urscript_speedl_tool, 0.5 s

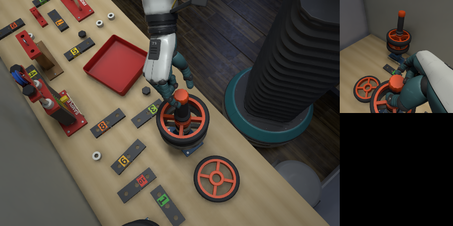R -6 480 235, 43 86 -28, -53 -1 -85, 23, tips 15 22 124, 15 77 126, 6 44 74, -10 40 66, -22 39 59. Base. Camera 1626, -7 93 36, 100 8 0

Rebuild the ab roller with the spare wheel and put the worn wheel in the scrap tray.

speedl(in_tool([-0.008, 0.014, -0.004, 0.00, 0.00, 0.00]), a=5)
rq_move(202)
set_thumb([0.000, 0.000, 0.000])
set_index([-0.001, 0.001, -0.001])
set_middle([0.000, 0.000, 0.000])
set_ring([0.000, 0.000, 0.000])
set_little([0.000, 0.000, 0.000])
set_base([0.000, 0.000, 0.000])
